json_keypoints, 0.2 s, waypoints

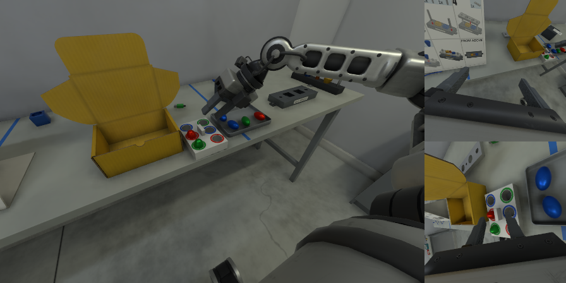R 459 -224 99, 39 54 -74, 5 -82 -57, 42. L 284 336 218, 72 -38 -58, -45 -89 2, 110. Base. Head -28 42. Camera 114 -39 336, 66 -35 -67, -47 -88 0
{"right": {"points": [412.6, -289.1, 188.7, 457.5, -198.3, 117.2, 460.7, -249.5, 81.6]}, "left": {"points": [197.5, 381.1, 287.3, 254.8, 277.6, 219.3, 313.5, 393.6, 216.4]}, "base": [0.0, 0.0, 0.000], "head": [-0.489, 0.732]}

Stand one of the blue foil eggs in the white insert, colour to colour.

{"right": {"points": [390.8, -307.5, 185.3, 450.0, -232.4, 106.3, 459.6, -289.8, 83.7]}, "left": {"points": [197.7, 380.8, 287.4, 255.1, 277.3, 219.4, 313.7, 393.3, 216.5]}, "base": [0.1, 0.1, 0.000]}
